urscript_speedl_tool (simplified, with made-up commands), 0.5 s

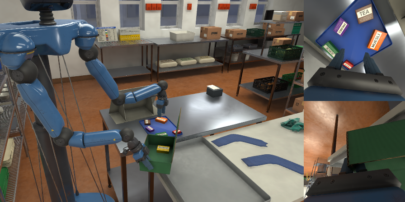R 6 839 962, 56 82 -9, 17 -1 98, 13. L 83 800 1488, -1 100 -1, 43 1 90, 59. Base. Camera 927, 1 42 91, 100 -2 0

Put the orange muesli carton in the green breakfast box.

right: speedl(in_tool([0.000, 0.000, 0.000, 0.00, 0.00, 0.00]), a=5)
right: rq_move(235)
left: speedl(in_tool([0.067, 0.168, 0.113, -0.01, 0.00, 0.18]), a=5)
left: rq_move(95)
set_base([0.000, 0.000, 0.000])
